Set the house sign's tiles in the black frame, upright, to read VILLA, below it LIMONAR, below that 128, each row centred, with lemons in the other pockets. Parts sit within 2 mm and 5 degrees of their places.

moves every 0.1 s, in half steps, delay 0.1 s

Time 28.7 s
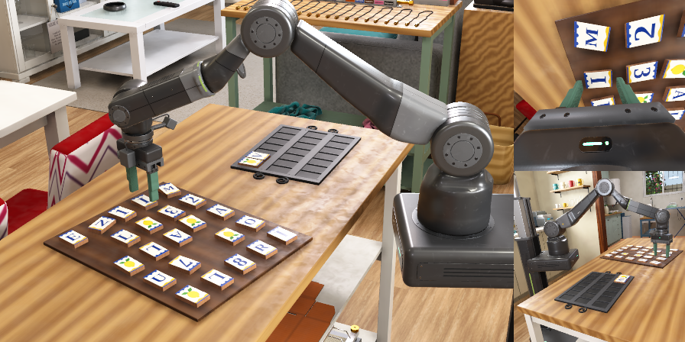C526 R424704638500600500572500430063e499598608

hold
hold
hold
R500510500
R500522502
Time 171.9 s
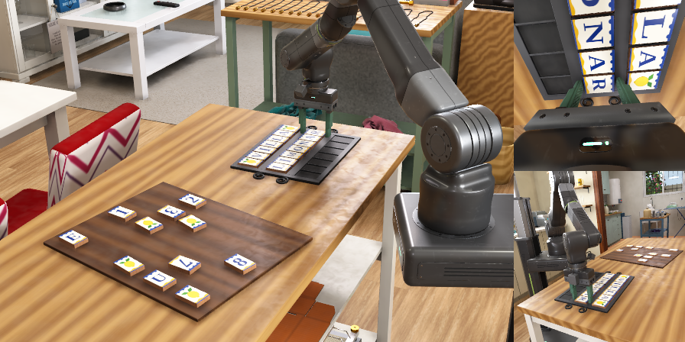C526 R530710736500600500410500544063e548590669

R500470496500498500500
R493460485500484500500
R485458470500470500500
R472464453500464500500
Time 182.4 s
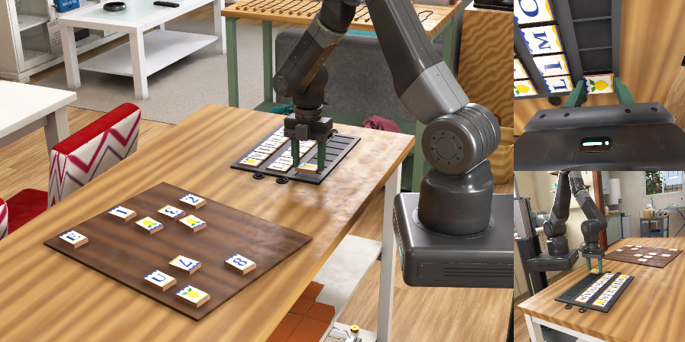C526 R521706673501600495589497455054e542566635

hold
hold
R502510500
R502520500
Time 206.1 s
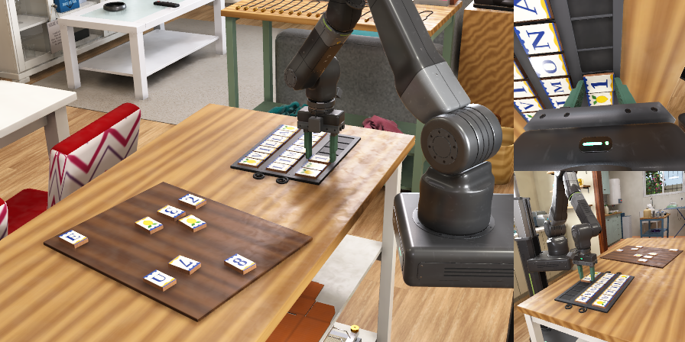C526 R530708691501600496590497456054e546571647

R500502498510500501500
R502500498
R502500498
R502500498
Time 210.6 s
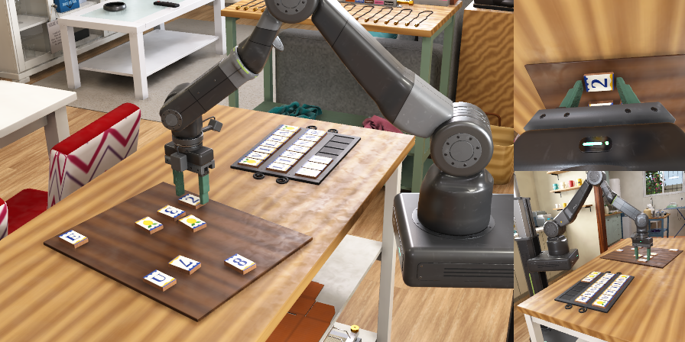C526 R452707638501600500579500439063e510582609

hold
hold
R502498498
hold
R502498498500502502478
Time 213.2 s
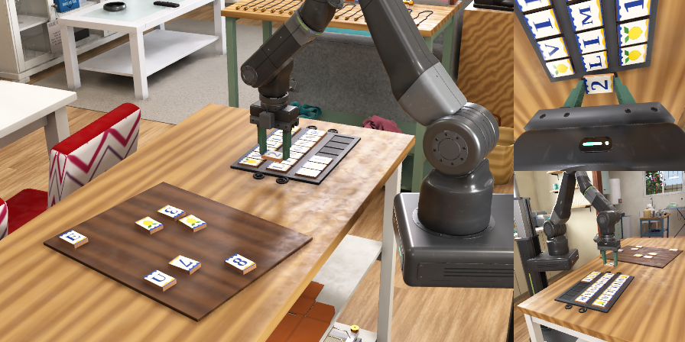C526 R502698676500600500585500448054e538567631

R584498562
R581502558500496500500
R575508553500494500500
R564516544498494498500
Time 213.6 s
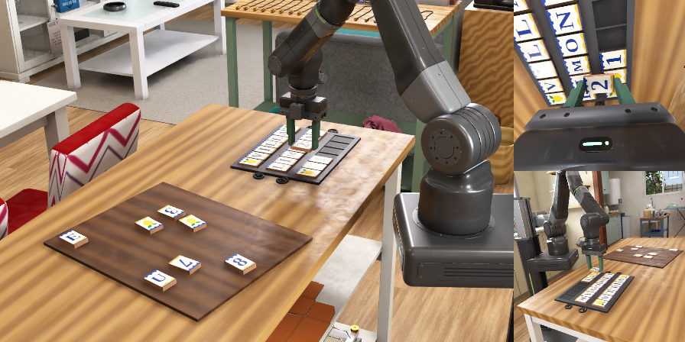C526 R521698690500600499587500451054e546566640

R553522537498496498500
R540524528498496500500
R529524517498496500500
R515516508498498500500
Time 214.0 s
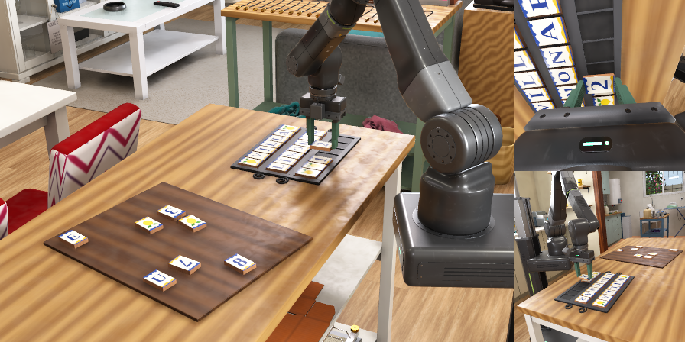C526 R533703699501600497589498455054e550570648

R508510503498498500500
hold
hold
hold
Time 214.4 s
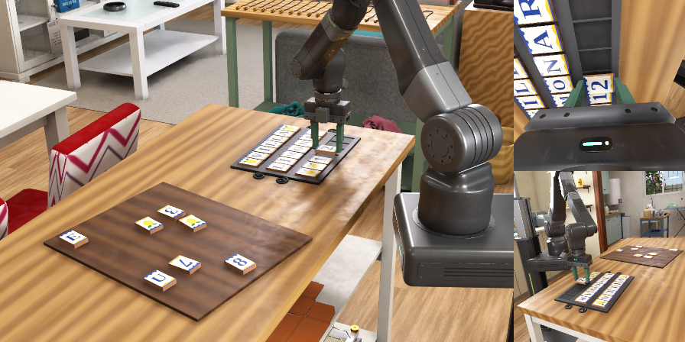C526 R535706700501600495590497456054e550572651

hold
hold
R498498496
hold
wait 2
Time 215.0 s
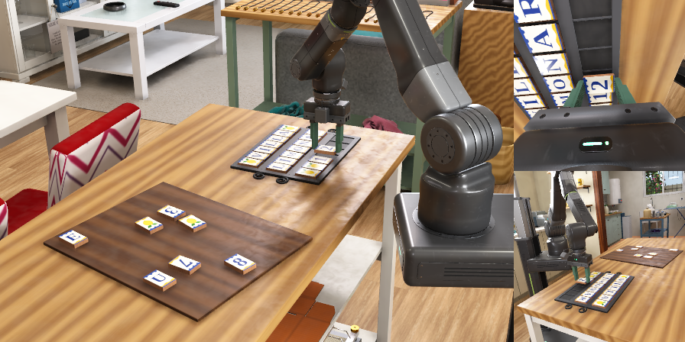C526 R535705700501600496590497456054e550572651

R502510500
R500522500
R500518502502500498500
R500508502
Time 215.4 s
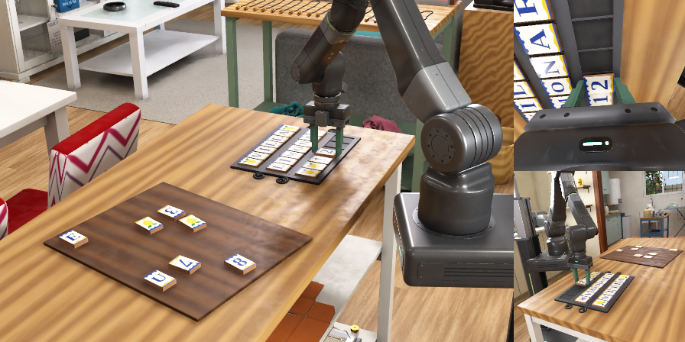C526 R535709700501600496590497456054e549573652

R500502500506500501500
R500502498508500503500
R500502498506500501500
R502500498502500500500
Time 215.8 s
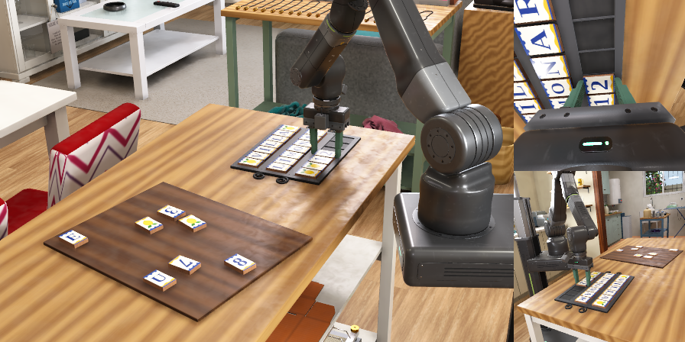C526 R534709701501600500590500456054e548573652

hold
hold
R500500498500500500510
R500500498500500500509
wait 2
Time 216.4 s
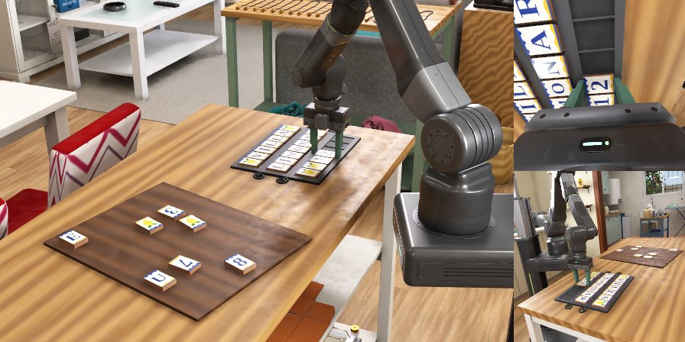C526 R534709701500600500590500456054e548573652

hold
R502500498
R502492498
R502476498500500498500
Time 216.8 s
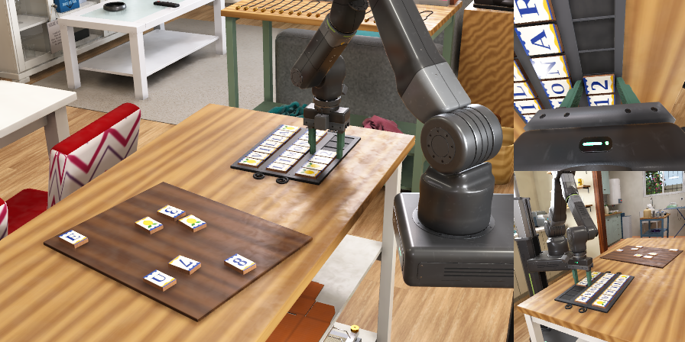C526 R534710701500600500590500456063e548573652

R497464490
R490458475502504500500
R484462456500506500500
R476468437500506500500
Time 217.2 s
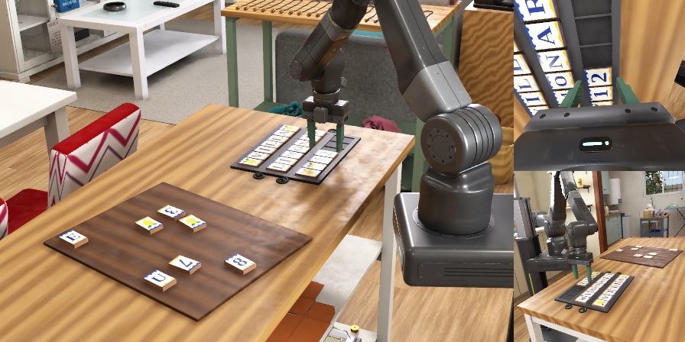C526 R533703698501600501589499455063e550569647

R467476421500506500500
R465484406500506502500
R461492400500506502500
R459496400498506500500
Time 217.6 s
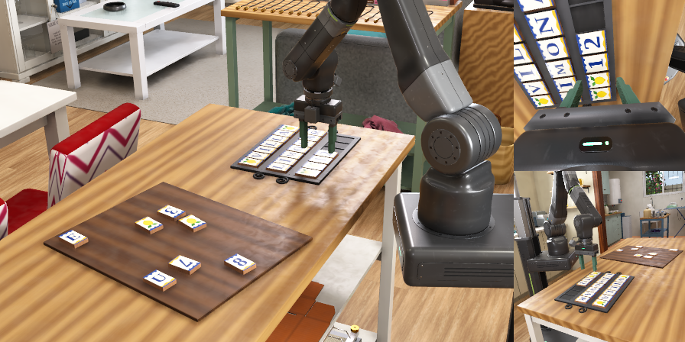C526 R527698682501600501587500451063e549562635

R461498400498506500500
R461500400498506502500
R462500398500506502500
R459498400500506500500
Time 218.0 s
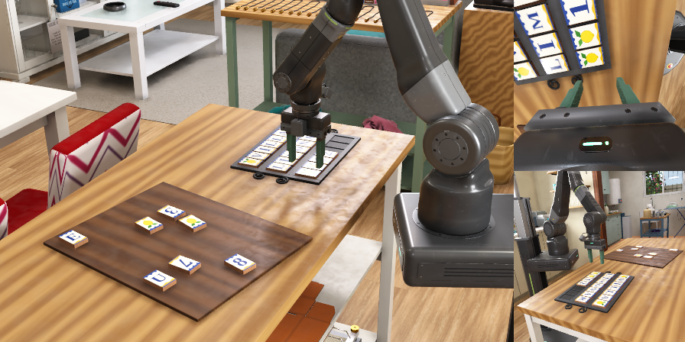C526 R518698660501600500585500447063e545559622

R459498400498506500500
R461500400498506502500
R461500400500506502500
R459498400500506500500
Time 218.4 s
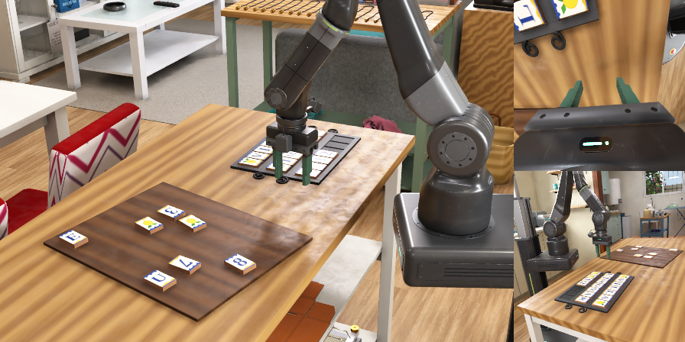C526 R509698638500600500582500443063e542558609

R459498400498506500500
R459500400498506502500
R459500402498506502500
R459500402498504500500
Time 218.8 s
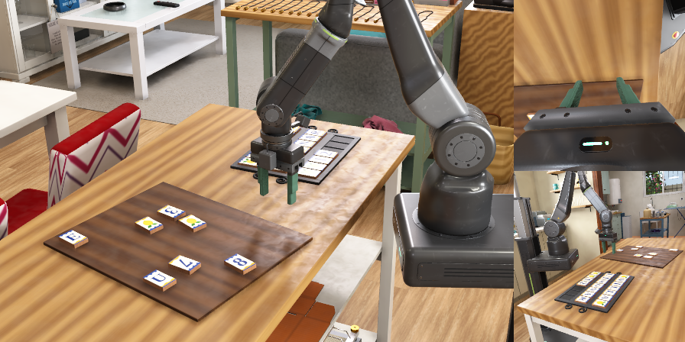C526 R500698616500600500579500439063e539557596

R459500400498504500500
R459498400498506500500
R461500404500506502500
R465504408500506502500
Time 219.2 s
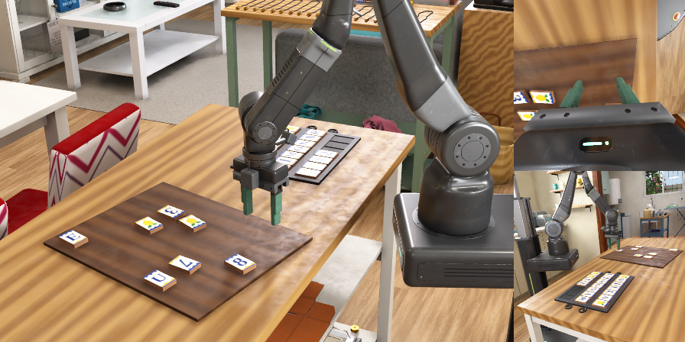C526 R491698594501600500577500436063e536559584

R468510419498506500500
R472516431498506500500
R477520448498506500500
R486520462498506500500
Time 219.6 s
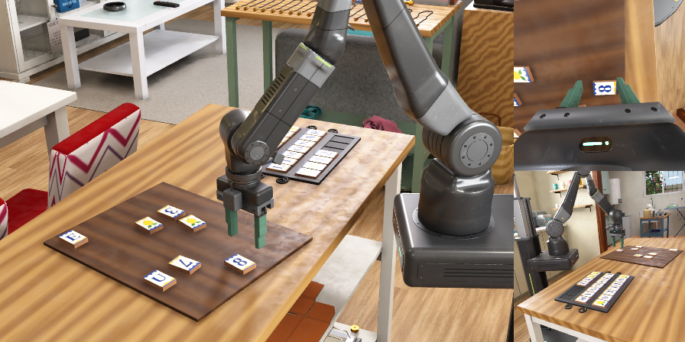C526 R483700576500600500574500432063e533563574

R492516477
R497510488500502502500
R498504496
R502502500
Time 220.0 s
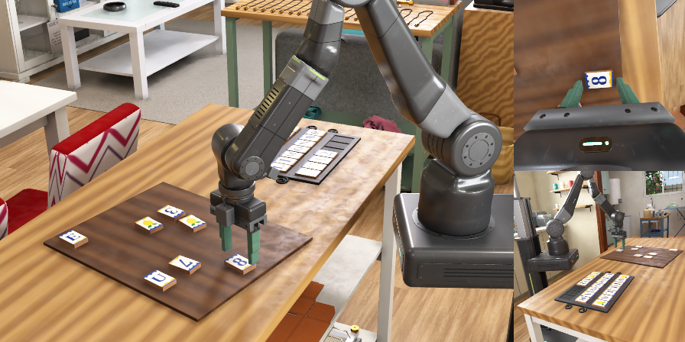C526 R481704570500600500571500430063e529566570

hold
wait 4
R502498502
hold
hold
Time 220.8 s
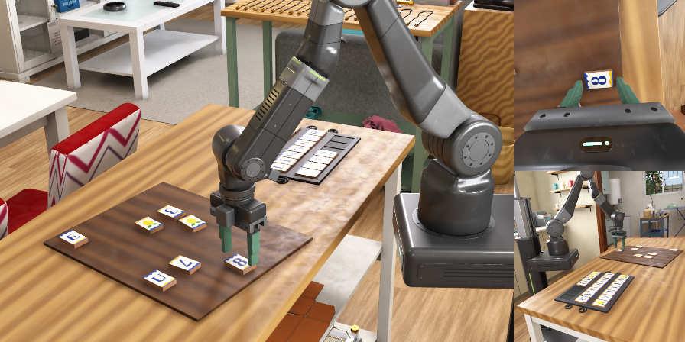C526 R481704570500600500571500430063e529566570

hold
R502510502
R502520502
R502520502
R502514500
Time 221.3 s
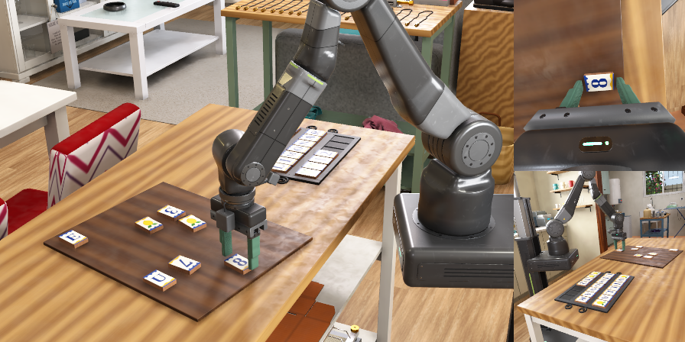C526 R481707570500600500571500430063e527568569

hold
R502502500
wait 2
R502498500500500500478
hold
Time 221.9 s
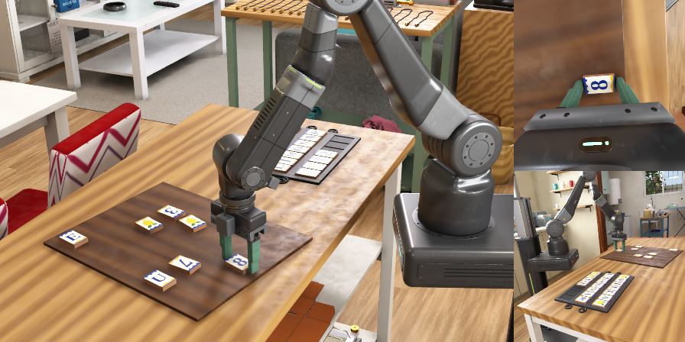C526 R481709570500600500571500430063e526569569

hold
R502498502
R502496502
R502484500
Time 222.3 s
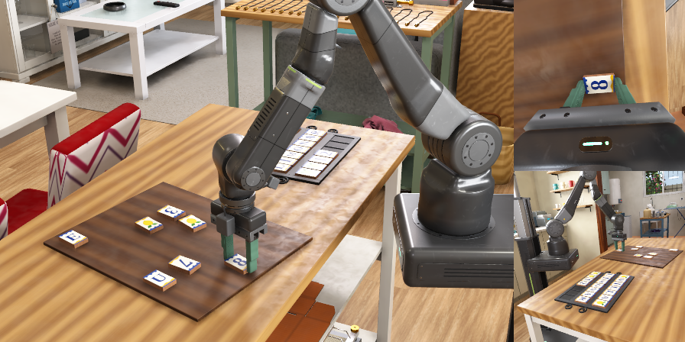C526 R481709570500600500571500430054e526569569

R504472502
R508464517500498500500
R513462533500496500500
R523468554500494500500
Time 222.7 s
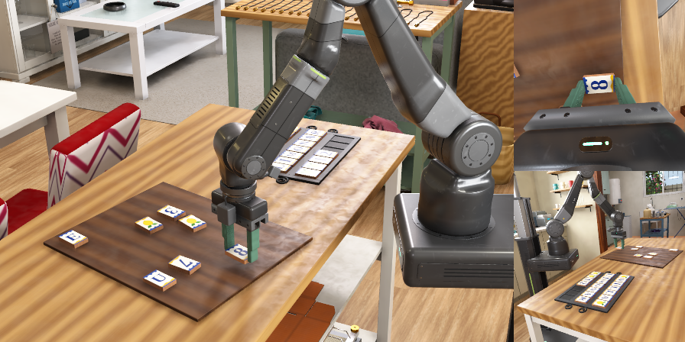C526 R482703572500600500572500431054e529566571

R531476571500494500500
R536482586500494500500
R541488594500494500500
R543494599500496500500
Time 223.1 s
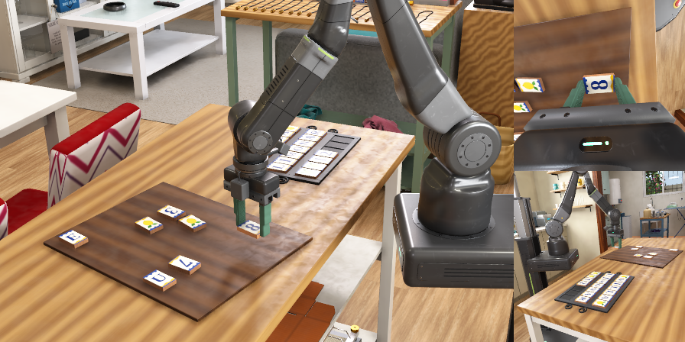C526 R488698589500600499575500434054e535560580

R543498599502496500500
R543500599502494500500
R541498598502494500500
R541498598502494500500
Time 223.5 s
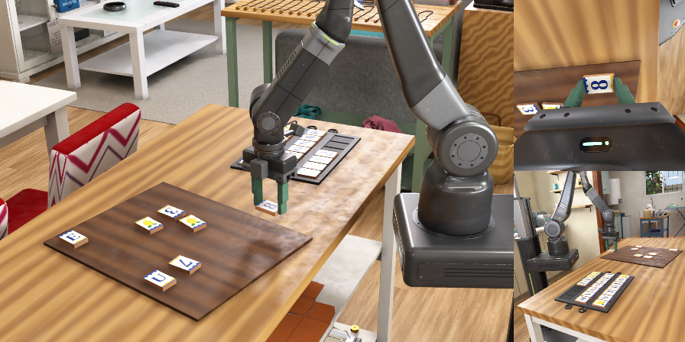C526 R498698610500600499578500437054e538558592

R543498599502494500500
R543500599500494498500
R541500598500494498500
R541500598502496500500
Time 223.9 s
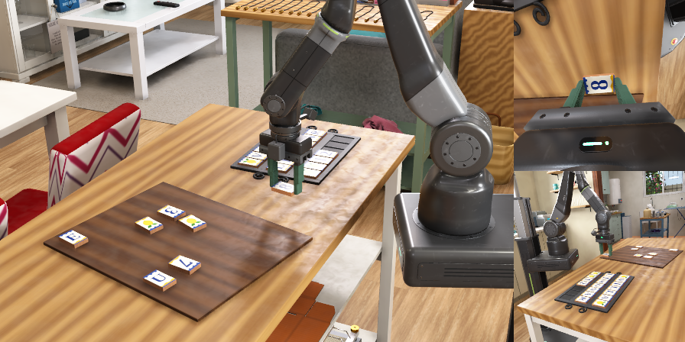C526 R507697632500600499581499441054e541557604

R541500596502496500500
R541498596502494500500
R541498598502494500500
R541500598502494498500
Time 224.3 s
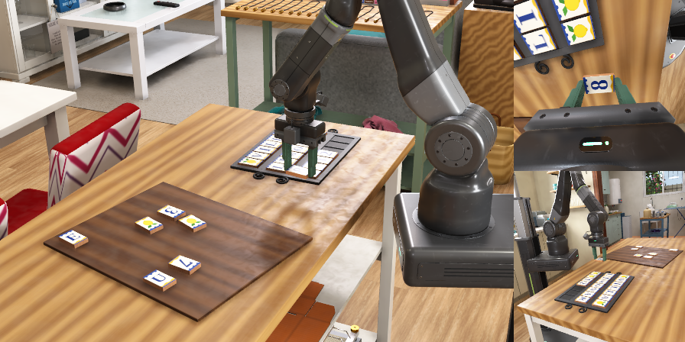C526 R516697653500600499583500444054e544558617

R541500598502494498500
R541500598502494500500
R541498598500494500500
R541498596500494500500
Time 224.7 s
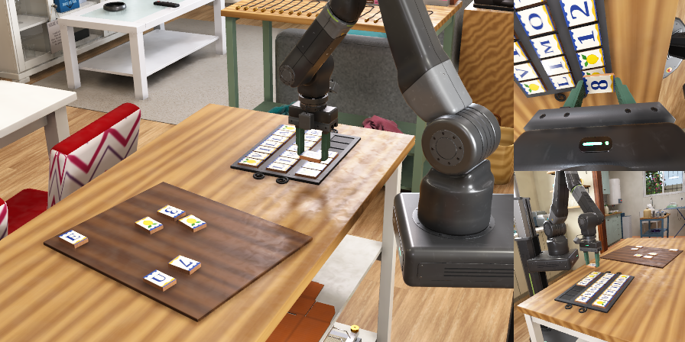C526 R525698675500600499585500448054e548561629

R539500596502496500500
R539504592500496498500
R536508584498494498500
R531516571498494500500
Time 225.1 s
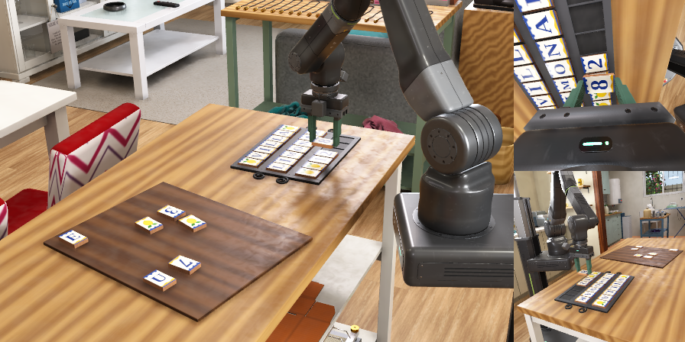C526 R533698696500600498587499451054e552565642

R526522559500494500500
R520524542500496500500
R513522527498496500500
R507518515
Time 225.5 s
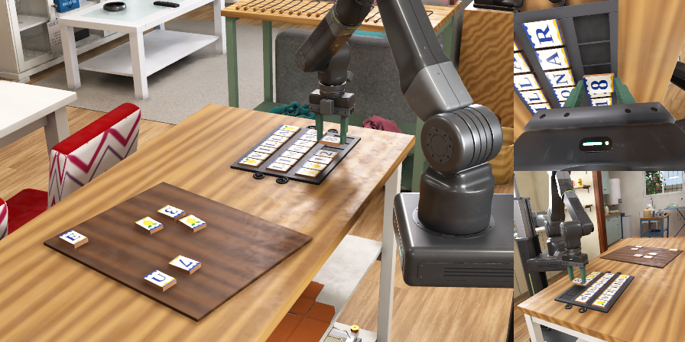C526 R539703708501600497589498455054e553572653

R503510506498498500500
R502504500
hold
hold
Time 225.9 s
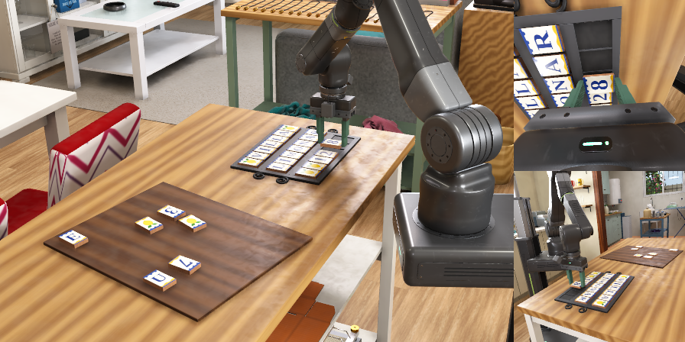C526 R539706710501600495590497456054e553574656

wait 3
R498498496
hold
hold
R502498498
hold
R502504498
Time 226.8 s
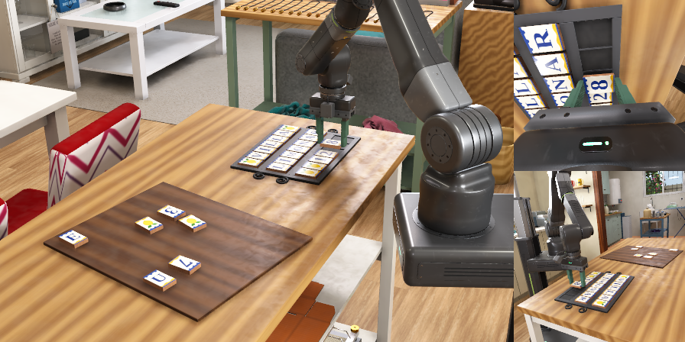C526 R539706709501600495590497456054e553574656

R500516498
R500520498
R500514502502500500500
R500506502504500500500
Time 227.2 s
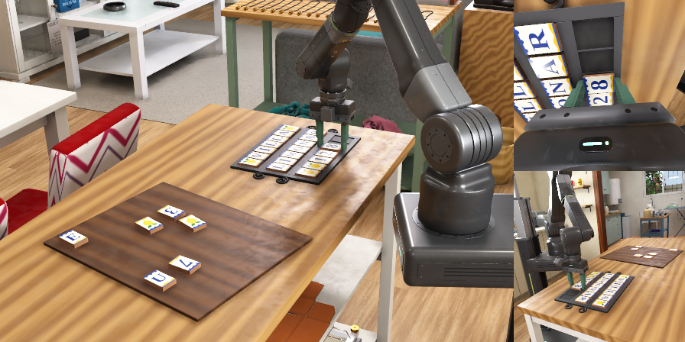C526 R539709709501600495590497456054e552576657

R500502500508500501500
R502502498508500501500
hold
hold
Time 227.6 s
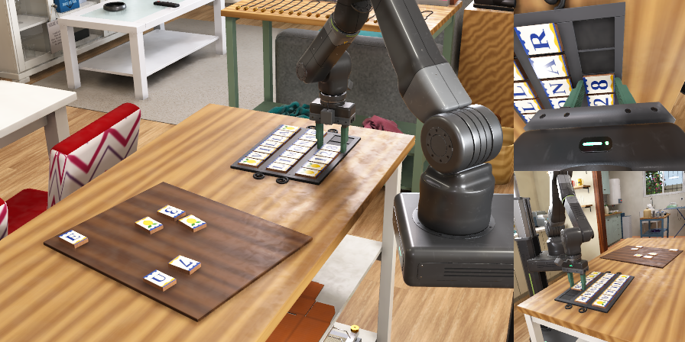C526 R539710709500600500590500456054e551576657

hold
R502500498500500500510
R502500498500500500508
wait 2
R500492498
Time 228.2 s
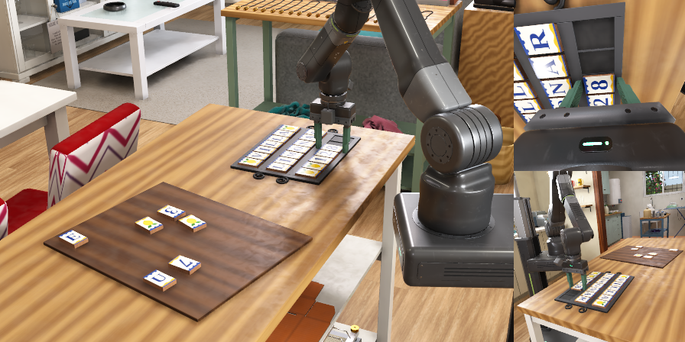C526 R539710710500600500590500456063e551576657

R500478498
R495464491500502498500
R486458481500506498500
R471460465502506500500
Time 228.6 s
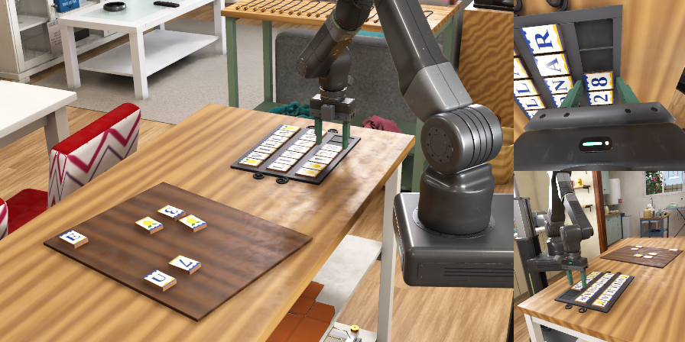C526 R539706709501600500589499455062e552573654

R457468448500506500500
R446476435500508500500
R437484426500508502500
R433490421500508502500
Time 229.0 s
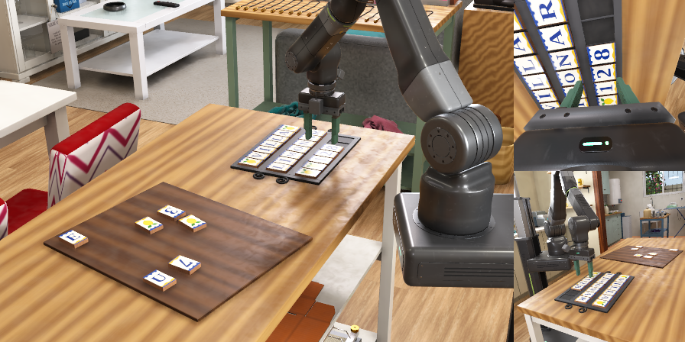C526 R530699699501600500587499450062e550567645

R433496419498508500500
R433498419498506500500
R431498419500506502500
R433500419500508502500
